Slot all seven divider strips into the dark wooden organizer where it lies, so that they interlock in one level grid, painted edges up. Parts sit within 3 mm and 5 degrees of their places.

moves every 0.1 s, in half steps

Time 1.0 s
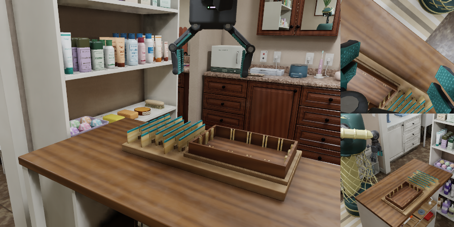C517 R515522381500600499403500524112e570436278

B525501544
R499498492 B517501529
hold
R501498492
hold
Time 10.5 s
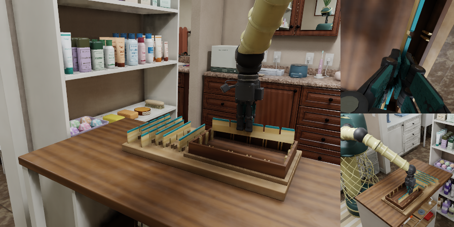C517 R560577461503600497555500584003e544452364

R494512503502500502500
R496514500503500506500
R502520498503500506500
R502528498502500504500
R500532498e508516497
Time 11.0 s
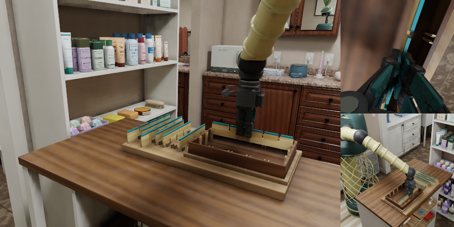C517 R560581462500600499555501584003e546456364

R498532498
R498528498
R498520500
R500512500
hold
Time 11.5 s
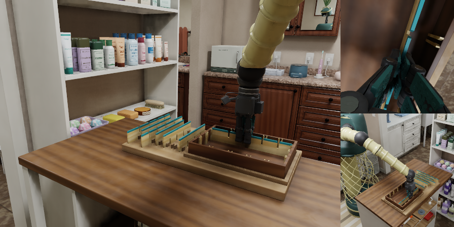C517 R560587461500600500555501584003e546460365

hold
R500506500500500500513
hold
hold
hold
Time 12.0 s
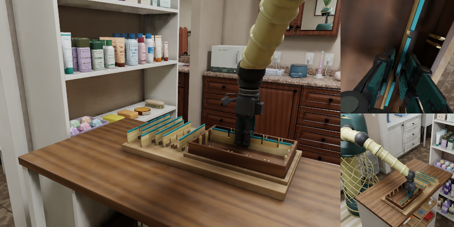C517 R560588462500600500555501584019e546460365

R498486498
R498466498
R488440503500496500500e502460484
R471416509500488500500e498448482
R442422523500468500500e487452493
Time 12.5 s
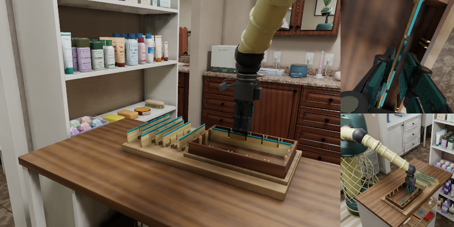C517 R556573463500600500549500587019e546453362

R409452536500442498500e475472513
R388482545500422498500e469494532
R386498547498414500500e466506538
R384502547500410500500e464510540
R384504545500410500500e462514540
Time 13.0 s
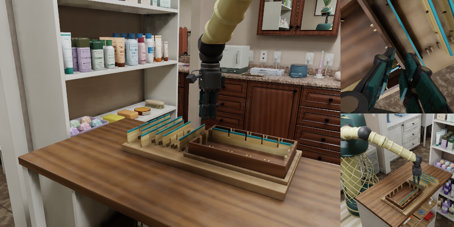C517 R527569475500600500477500597019e538452370

R384502545500412500500e460516541
R383502547500412500500e457518543
R392504544502422500500e456516541
R406504539502438500500e458512537
R425500530502458500500e465508528
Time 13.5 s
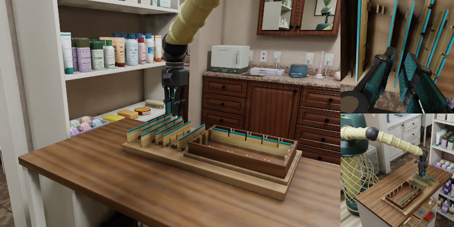C517 R501570485501600500422501563019e526457382

R446502520500480502500
R471502511500494502500
hold
hold
R500502498500500500500
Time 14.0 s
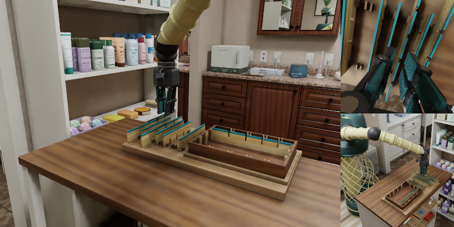C517 R494570488500600500416500555019e522458385

hold
R496510502
R494526505
R492544505
R492554505
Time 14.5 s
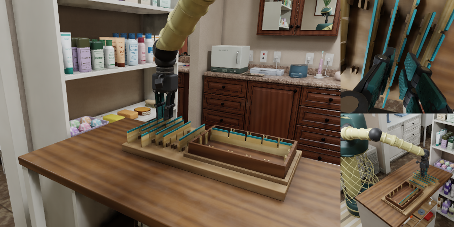C517 R492576489500600499416500555019e520461387

R492552505
R496550502e497528508
R498546500
R500538500
R500524500
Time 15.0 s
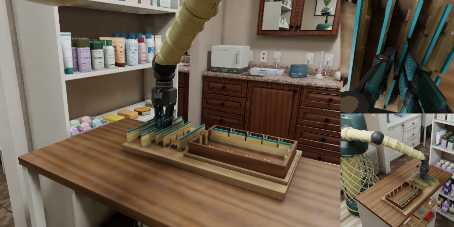C517 R492588490500600500416500555019e518469390

hold
hold
R498502498500500500481
hold
R500502500
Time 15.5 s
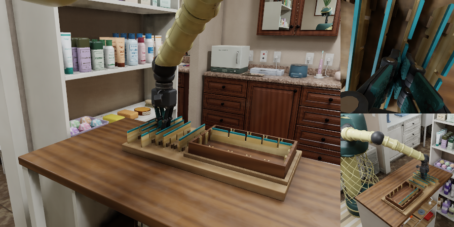C517 R492588490500600500416500555003e518470390

hold
hold
hold
R498478500
R502450498
R513418487500496500500e525442471
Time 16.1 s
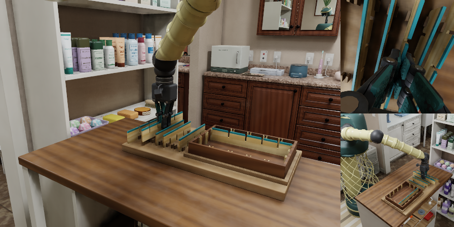C517 R493581489500600500416500555003e519466389

R529408471500488500500e544438457
R560434447500462500500e570452438
R588472426498434500500e590474424
R603496414498418500500e601492412
R603502412498412498500e596500409
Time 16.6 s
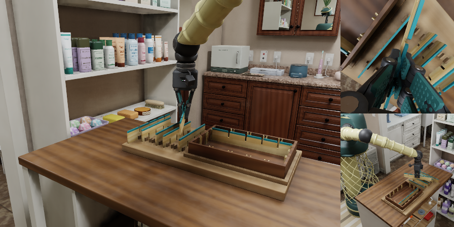C517 R513569472500600500400500506003e538457372

R601502410500408498500e592506405
R599500411500408498500e586508402
R601504410498408500500e581512396
R601506412498410500500e573518399
R592512419498424498500e562520407
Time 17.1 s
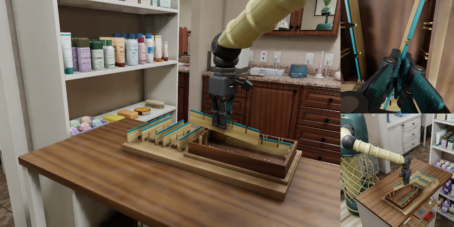C517 R540570448500600500429500430003e561461345

R577510433500444498500e548518420
R553508454500466498500
R533504470500486500500
R513502487498496500500
R504502496
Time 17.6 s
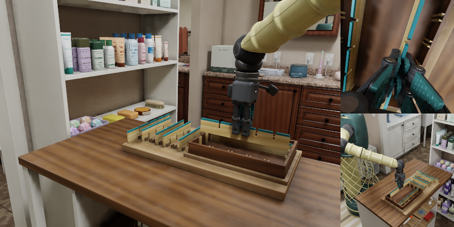C517 R550571439499600500446500416003e569464332

hold
hold
R494508503502500502500
R492518503505500506500
R494522503
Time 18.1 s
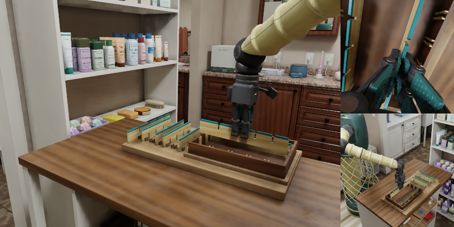C517 R550574439497600501445500416003e569465332

R498522500
R502516498
R504512498
R502512498500500496500
R498516500497500494500
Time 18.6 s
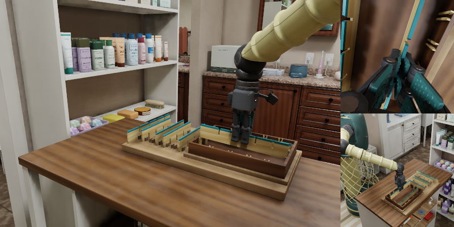C517 R550578439499600501445500416003e569466333

R496522502
R496528502498500496500e495506513
R498532500e499512508
R498534500
R498528500
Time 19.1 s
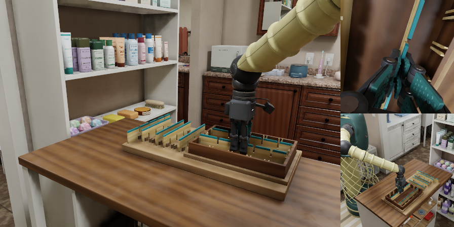C517 R550586439501600499445500416003e568469337

R498520500
R498510500
hold
hold
R498506498500500500513
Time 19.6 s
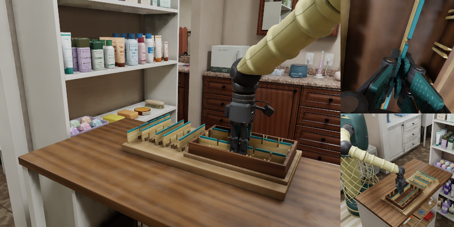C517 R550587440501600500445500416004e568469337

hold
hold
hold
R498488500
R500466500
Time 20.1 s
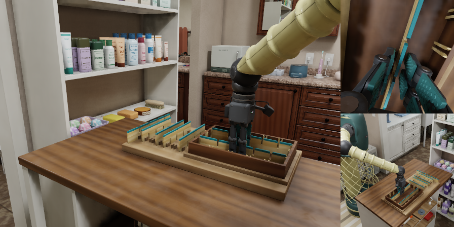C517 R550586440501600500445500416019e568469337

R491440507500504500500
R474416519500510500500e494462497
R448420542498524500500e479462525
R419452565498546500500e457466563
R402484581500564500500e439470589
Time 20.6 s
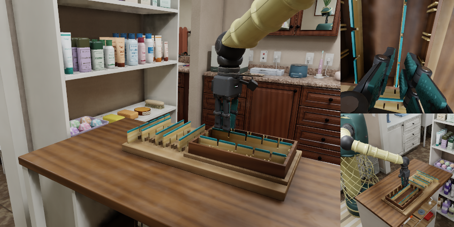C517 R537569450500600500426500433019e563461342

R399498584500572500500e432476594
R398500582500574500500e428482593
R396502582500576502500e422486591
R398504582502574500500e419492587
R397502584502574500500
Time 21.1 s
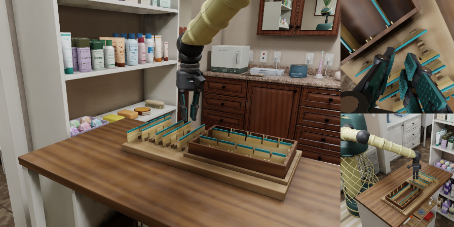C517 R510569472501600499400501496019e543458368

R397502584502574500500
R399500584502574502500e406502577
R404502577502566502500e411506566
R415504568502552500500e418510557
R436502553502532500500
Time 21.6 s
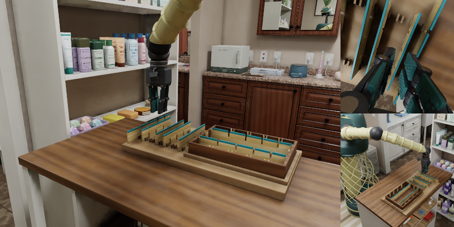C517 R485570493500600499414501551019e518460388

R456502537502516500500
R478500521
hold
R500502500
hold
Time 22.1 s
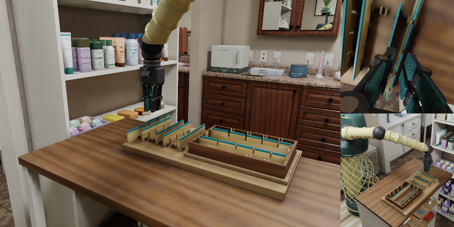C517 R481569497500600500416500555019e511461392

hold
hold
hold
R502502498
hold
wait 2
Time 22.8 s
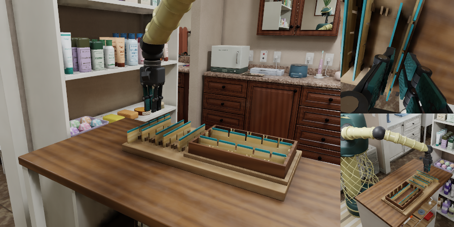C517 R481570497500600500416500555019e511461392

R489518495
R479534492
R477548490498500500500
R481552492e495524509
R489554495
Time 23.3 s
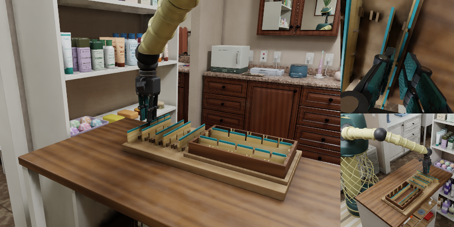C517 R477578495500600499416501555019e509465394

R496552498
R498542500
R498534500
R500518500
hold
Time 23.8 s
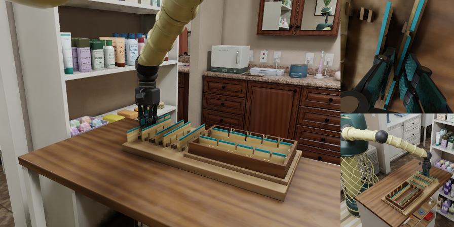C517 R477588495500600499416501555019e508471396

hold
R500502500500500500481
hold
hold
hold
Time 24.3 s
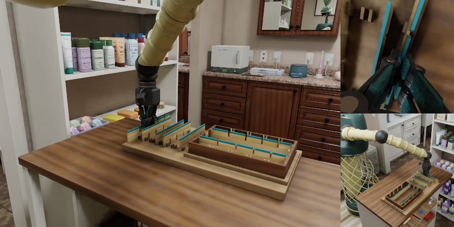C517 R477588495500600499416501555003e508471396

hold
hold
R498478500
R502452498
R513420491500502500500e525444475
R528410481500508500500e540440465
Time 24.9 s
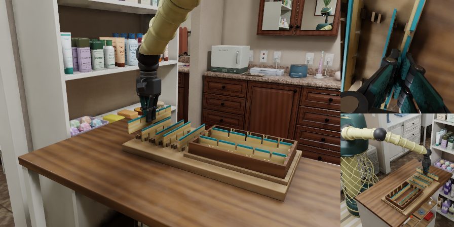C517 R479576493500600500417500556003e510465393

R564432465500528500500
R597470447498550500500
R614494437498566502500e570458442
R616500437500576502500e568462440
R616502435500578500500e562464441
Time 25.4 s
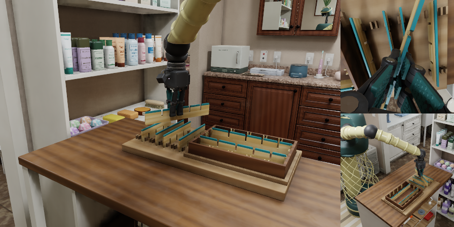C517 R505570479499600500458500591003e527452379

R614500435498578500500e556466441
R612500437498578500500e550468444
R614502437498580500500e546468443
R614504437500578498500e542472445
R612508437500576498500e540480447
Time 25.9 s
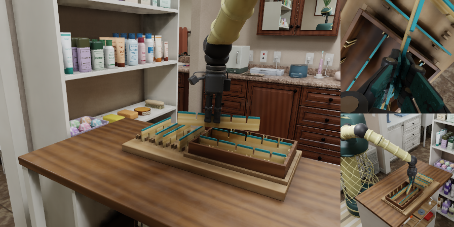C517 R536570462500600500529500596003e540445365

R601508445500562500500
R583508453500544500500
R559506465498524498500
R538504480
R515502492500502498500
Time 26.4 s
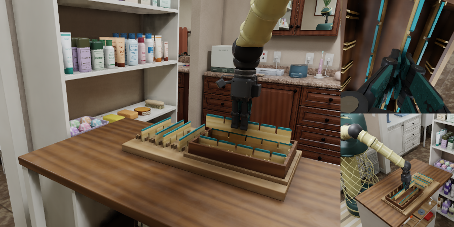C517 R553572452500600500555500584003e547444356

hold
hold
hold
hold
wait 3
R498508498498498496500
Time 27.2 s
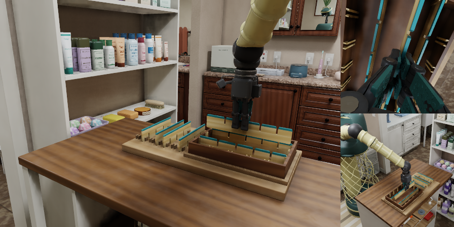C517 R553572452500600500555500584003e547443356

R500516498493498495500e491502511
R500520500495500494500
R498520500
R496518500500500500500
R494514501
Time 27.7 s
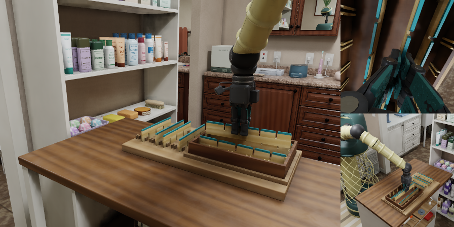C517 R553577452503600497555501584003e546445359

R496512502502500502500
R498514500502500504500
R500520498503500506500
R500528498502500504500
R500532500
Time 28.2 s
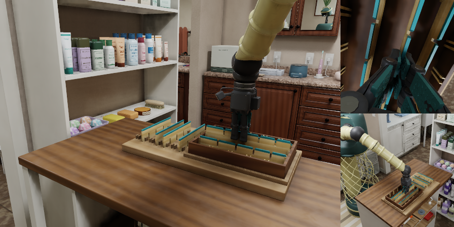C517 R553582452500600499555501584003e547449359

R498532500e506518501
R498526500e506514499
R498522498e502508502
Re498496500
hold
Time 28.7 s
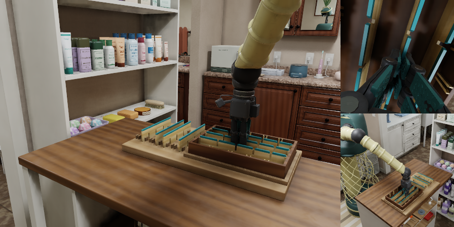C517 R553587452500600499555501584003e548453360

hold
hold
R498504500500500500513
hold
hold
R500500500
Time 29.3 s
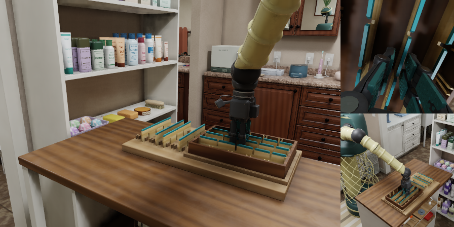C517 R553587452500600499555501584019e548453360

R500486500
R500464500
R490440501500490500500
R474422503500476500500e503454472
R455428511500454500500e502464478
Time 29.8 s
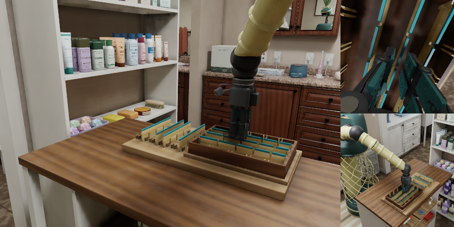C517 R551576453500600500548500588019e548446357

R439454515500428500500e499482490
R430482518500412500500e496496502
R426496520500408500500e495506511
R426500518500408498500e494510515
R423504517500406498500e492514517
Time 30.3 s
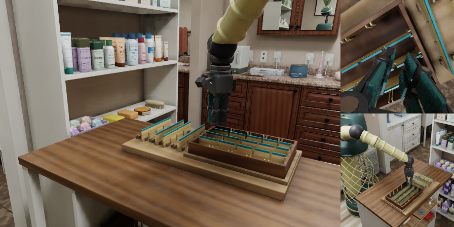C517 R535569457500600500481500598019e547446358

R424502519500408500500e490512517
R424502521500410500500e488512519
R432504518500428500500e488510519
R447504512500458500500
R466502506500482502500
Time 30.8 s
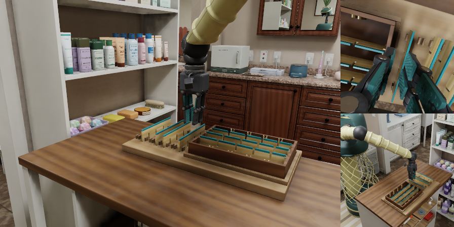C517 R515570462501600500418501557019e543449364

hold
hold
R500502500
hold
R501506510
